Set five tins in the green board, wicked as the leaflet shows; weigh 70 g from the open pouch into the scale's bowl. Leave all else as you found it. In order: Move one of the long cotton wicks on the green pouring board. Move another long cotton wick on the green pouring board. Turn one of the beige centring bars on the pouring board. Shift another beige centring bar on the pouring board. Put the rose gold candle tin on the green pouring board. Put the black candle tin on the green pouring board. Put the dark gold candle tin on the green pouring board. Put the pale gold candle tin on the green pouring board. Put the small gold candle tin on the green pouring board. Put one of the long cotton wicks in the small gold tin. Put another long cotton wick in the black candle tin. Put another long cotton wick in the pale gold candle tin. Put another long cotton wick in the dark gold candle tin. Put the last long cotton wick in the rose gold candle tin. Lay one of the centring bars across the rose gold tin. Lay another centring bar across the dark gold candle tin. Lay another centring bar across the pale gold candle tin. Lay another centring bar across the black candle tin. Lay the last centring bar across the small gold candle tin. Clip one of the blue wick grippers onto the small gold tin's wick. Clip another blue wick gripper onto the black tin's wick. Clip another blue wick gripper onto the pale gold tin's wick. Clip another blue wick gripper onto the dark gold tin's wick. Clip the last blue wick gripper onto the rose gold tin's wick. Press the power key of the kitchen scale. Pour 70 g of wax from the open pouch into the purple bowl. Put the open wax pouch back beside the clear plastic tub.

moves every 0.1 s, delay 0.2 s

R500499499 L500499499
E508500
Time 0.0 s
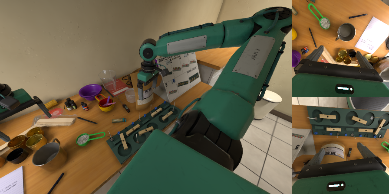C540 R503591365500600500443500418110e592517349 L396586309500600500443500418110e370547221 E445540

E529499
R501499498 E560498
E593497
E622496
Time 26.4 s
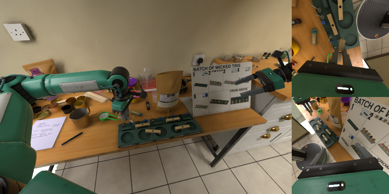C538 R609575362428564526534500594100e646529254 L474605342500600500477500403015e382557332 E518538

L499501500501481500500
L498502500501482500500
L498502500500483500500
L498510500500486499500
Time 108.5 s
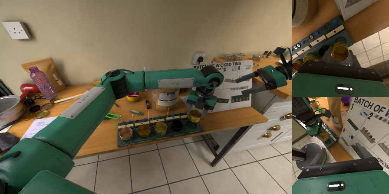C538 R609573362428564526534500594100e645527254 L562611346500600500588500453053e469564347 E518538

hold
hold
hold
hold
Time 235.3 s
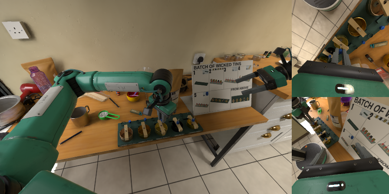C538 R609573362428564526534500594100e645527254 L518604337510599509434500575012e422561349 E518538

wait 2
L498500500
L498502500
L499504500
L499505500
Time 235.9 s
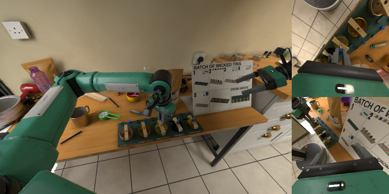C538 R609573362428564526534500594100e645527254 L518604337510599509434500575012e422562349 E518538

L499506501
L499507501
hold
hold
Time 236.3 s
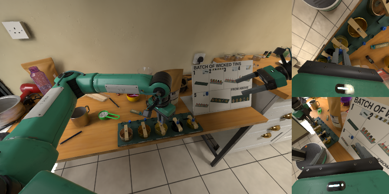C538 R609573362428564526534500594100e645527254 L518607338510599509434500575012e421563349 E518538

hold
L500506499
L500513499
L499513499
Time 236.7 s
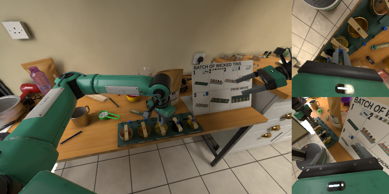C538 R609573362428564526534500594100e645527254 L518608338510599509434500575012e421564349 E518538

L499509499
L499509499
L499510499
L499511499
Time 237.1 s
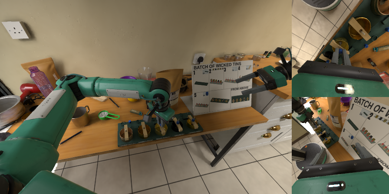C538 R609573362428564526534500594100e645527254 L518612338510599509434500575012e421566349 E518538

hold
hold
hold
L499503499
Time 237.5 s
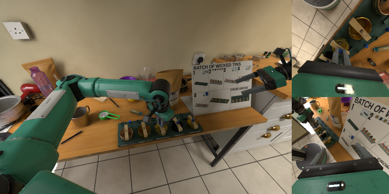C538 R609573362428564526534500594100e645528255 L518613338511599510434500575012e421566349 E518538

L499496500
L500495500
L500496500
L499500500
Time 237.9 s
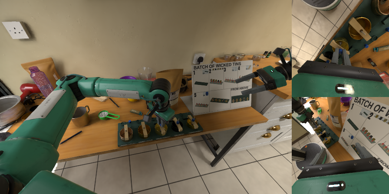C538 R609573362428564526534501594100e645527254 L518612338510599509434500575012e421566349 E518538

L499503500
L499508500
L500509499
L500506499
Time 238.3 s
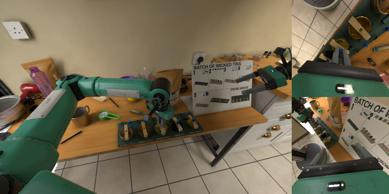C538 R609573362428564526534500594100e645527254 L518613338510599509434500575012e421567349 E518538

hold
hold
L499498499
L499495498
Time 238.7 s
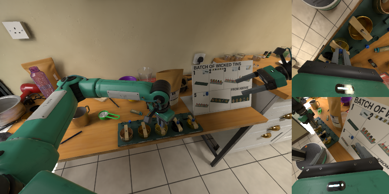C538 R609573362428564526534500594100e645527254 L519614338510599509434500575012e422567349 E518538

L499494498
L500495499
L500500499
L500503499
